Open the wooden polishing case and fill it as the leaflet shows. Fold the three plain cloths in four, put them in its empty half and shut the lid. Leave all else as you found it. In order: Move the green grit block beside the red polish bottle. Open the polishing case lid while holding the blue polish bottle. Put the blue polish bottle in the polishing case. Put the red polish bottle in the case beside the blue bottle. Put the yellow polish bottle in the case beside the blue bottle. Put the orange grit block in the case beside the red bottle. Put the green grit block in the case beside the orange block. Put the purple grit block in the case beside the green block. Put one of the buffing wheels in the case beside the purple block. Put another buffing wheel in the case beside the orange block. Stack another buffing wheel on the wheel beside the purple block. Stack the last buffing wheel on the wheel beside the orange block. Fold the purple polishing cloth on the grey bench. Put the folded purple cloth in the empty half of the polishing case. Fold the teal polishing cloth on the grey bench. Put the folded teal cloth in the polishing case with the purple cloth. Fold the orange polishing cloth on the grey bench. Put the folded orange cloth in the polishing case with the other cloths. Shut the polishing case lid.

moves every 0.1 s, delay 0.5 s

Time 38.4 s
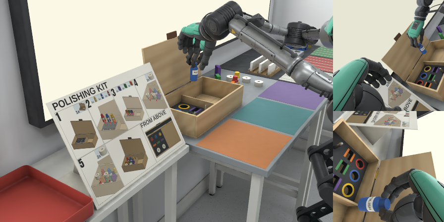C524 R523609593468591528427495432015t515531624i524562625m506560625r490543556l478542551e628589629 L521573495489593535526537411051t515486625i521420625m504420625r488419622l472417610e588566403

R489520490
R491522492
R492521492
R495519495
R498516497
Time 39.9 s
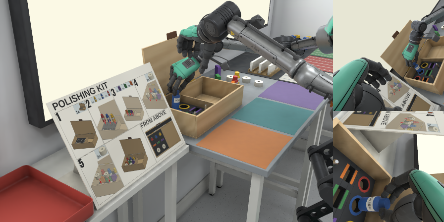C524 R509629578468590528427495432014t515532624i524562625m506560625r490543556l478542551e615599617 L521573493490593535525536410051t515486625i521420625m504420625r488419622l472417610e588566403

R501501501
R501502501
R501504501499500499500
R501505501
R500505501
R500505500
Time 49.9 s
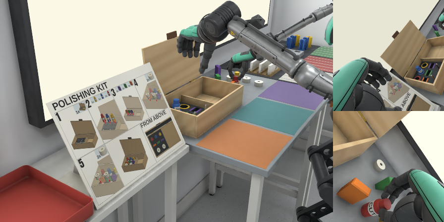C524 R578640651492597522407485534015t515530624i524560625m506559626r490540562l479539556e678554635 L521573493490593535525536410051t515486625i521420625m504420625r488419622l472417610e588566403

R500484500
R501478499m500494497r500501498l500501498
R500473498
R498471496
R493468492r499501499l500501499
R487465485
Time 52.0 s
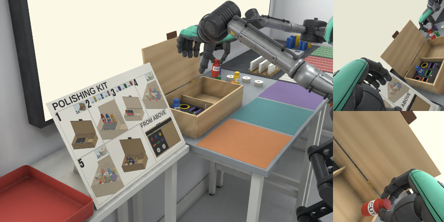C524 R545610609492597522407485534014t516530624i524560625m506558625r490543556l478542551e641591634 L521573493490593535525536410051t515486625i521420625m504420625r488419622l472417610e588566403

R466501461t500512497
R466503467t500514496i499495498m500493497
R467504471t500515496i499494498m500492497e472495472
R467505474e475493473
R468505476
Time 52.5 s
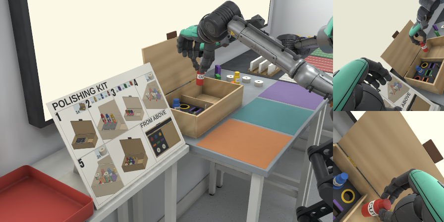C524 R528611588492597522407485534015t515529624i523560625m506558625r490543556l478542551e615599617 L521573493490593535525536410051t515486625i521420625m504420625r488419622l472417610e588566403

R472508479
R479513486
R484518493
R488521498
R492521499
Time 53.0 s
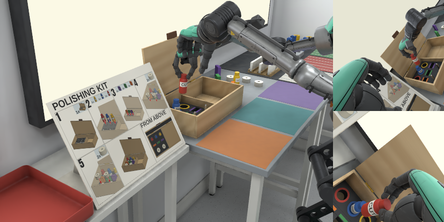C524 R512612572492597522407485534014t515530624i523560625m507559625r490543556l478542551e600597602 L521573493490593535525536410051t515486625i521420625m504420625r488419622l472417610e588566403

R495520500
R497517500
R499516500
R500513500
R500510500
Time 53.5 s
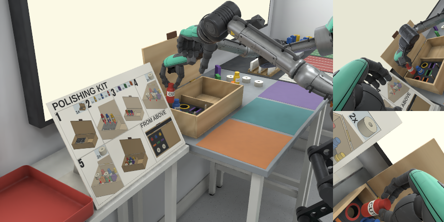C524 R502620567492597522407485534014t515530624i524560625m507559625r490543556l478542551e597598595 L521573493490593535525536410051t515486625i521420625m504420625r488419622l472417610e588566403

R500506500
hold
hold
hold
hold
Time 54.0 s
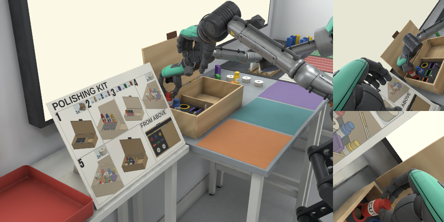C524 R501628567492597522407484534014t515530624i524560625m507559625r490543556l478542551e598601594 L521573493490593535525536410051t515486625i521420625m504420625r488419622l472417610e588566403

hold
hold
R501498500
hold
Rm499491496
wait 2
R500501500
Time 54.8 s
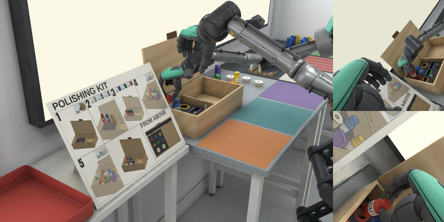C524 R501630566492597522407484534014t515530624i524560625m507559625r490543556l478542551e599601594 L521573493490593535525536410051t515486625i521420625m504420625r488419622l472417610e588566403

R499502501500500499500
R499504501
R499504500500500498500
R499505499
R499505500
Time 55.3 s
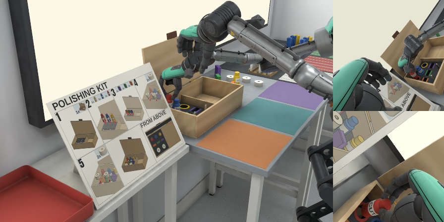C524 R501629566492597522407484534014t515530624i523560625m506558625r490543556l478542551e599601594 L521573493490593535525536410051t515486625i521420625m504420625r488419622l472417610e588566403

R500505501
R501505500
R501505500
R500505500
R500506500
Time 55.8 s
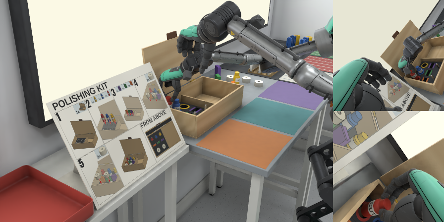C524 R500632567494597522407487534014t515530624i523560625m506558625r490543556l478542551e598601593 L521573493490593535525536410051t515486625i521420625m504420625r488419622l472417610e588566403

R500506500
R500507500
R500507500
R501507500
R501505500e500498501
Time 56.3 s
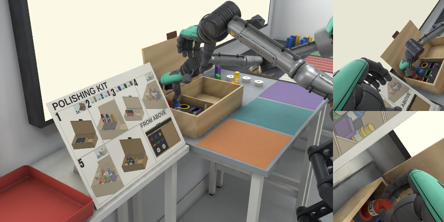C524 R501635567494597522407486534014t515530624i523560625m506558625r490543556l478542551e599602593 L521573493490593535525536410051t515486625i521420625m504420625r488419622l472417610e588566403

hold
hold
R500500500
hold
hold
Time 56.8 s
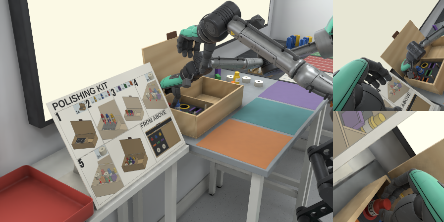C524 R501638567494597522407487534014t515530624i523560625m506558625r490543556l478542551e599603593 L521573493490593535525536410051t515486625i521420625m504420625r488419622l472417610e588566403

Rt500507498i500497499m500495497
Rt501500500i500499500m500499500
Rt500499500i500501500m500501500
Rt500499500i500502500m500502500
Rt500499500i500503500m500503500
Rt500498500i500503500m500503500
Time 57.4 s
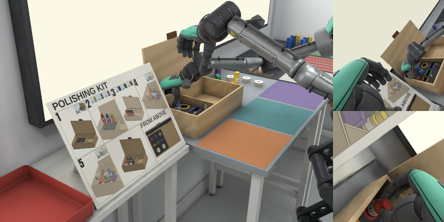C524 R500638567494597522407487534015t515529624i524560625m506558625r490543556l478542551e599603593 L521573493490593535525536410051t515486625i521420625m504420625r488419622l472417610e588566403

hold
Rt500499500
Rt500501500
Ri500501500m500503500r500500503l500498503
Rr500499503l500499503
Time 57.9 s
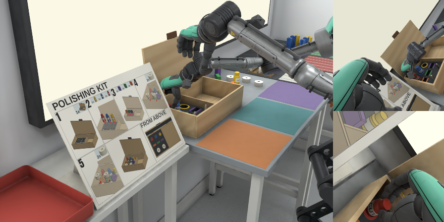C524 R500638567494597522407486534020t515527625i524563625m506562626r490543556l478542551e599603593 L521573493490593535525536410051t515486625i521420625m504420625r488419622l472417610e588566403

Ri500501500r500498507l501498506
Ri500501500m500502500
Rm500502500r500499505
hold
Rm501502500l500500501
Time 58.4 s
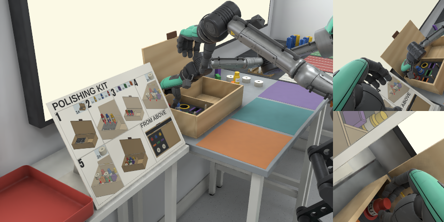C524 R501638567494597522407486534022t515527625i524564625m506564625r490542558l478541553e599603593 L521573493490593535525536410051t515486625i521420625m504420625r488419622l472417610e588566403

R500497500m501502500
R501493500m501502501
R501488500m500502501
R503485499t500499500i500502500r500500501l501500501
R507479498
R512474499t500498500i500503500m500501500r500500501
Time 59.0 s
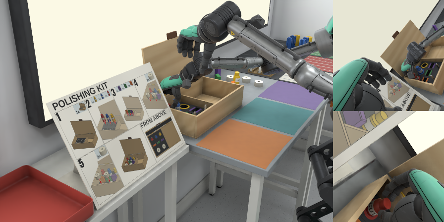C524 R501638567494597522407486534023t515527625i524565625m506565625r490540564l478540558e599603593 L521573493490593535525536410051t515486625i521420625m504420625r488419622l472417610e588566403

R518473505500499499500t500498500m500502499r500500501l500499501
R523476512501498499500i500502500
R530483525501495499500t500498500m500502500
R536490537500492500500t500498500i500502500m500502500
R540494545500491500500e543500551
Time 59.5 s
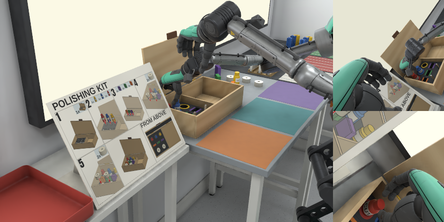C524 R502631566494597522407486534026t515527625i524567625m507567626r490540565l479540559e599601595 L521573493490593535525536410051t515486625i521420625m504420625r488419622l472417610e588566403

R541494546501491500500t500498500i500502500m500502500e547495550
R540494546501490499500e551490546
R540495546500490499500t500498500i500502500m500502500e555486542
R540495546500490499500i500501500e559478539
R541496546500491499500t500498500i500501500
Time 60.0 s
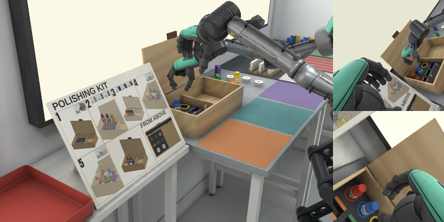C524 R516622577492597522404486526031t515524625i524570625m507570625r490540566l478539559e612601612 L521573493490593535525536410051t515486625i521420625m504420625r488419622l472417610e588566403

R540495546501491500500i500501500
R539496546501490500500
R537499547501489499500
R535502548500489499500
R534504550501489499500
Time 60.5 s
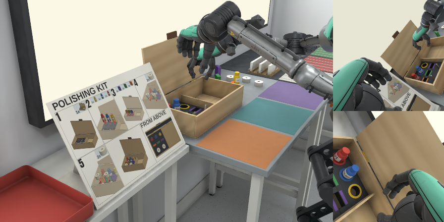C524 R538619602488597522401486508036t515522625i524572625m507573625r490540566l478539559e640593633 L521573493490593535525536410051t515486625i521420625m504420625r488419622l472417610e588566403

R534505551501489499500
R533505551501489499500e530456487
R533504550501490500500e525474488
R533504551501490500500
R533506549501490500500
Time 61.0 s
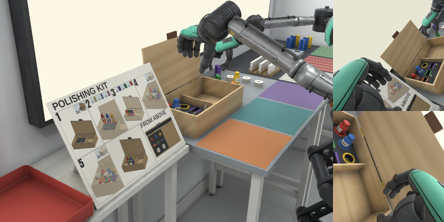C524 R555619622485597521401486491037t515521624i524573625m507573625r490540566l478539559e669563638 L521573493490593535525536410051t515486625i521420625m504420625r488419622l472417610e588566403

R528509542500491500500
R523513533500493500500
R518517526
R515518521501498499500
R511516515
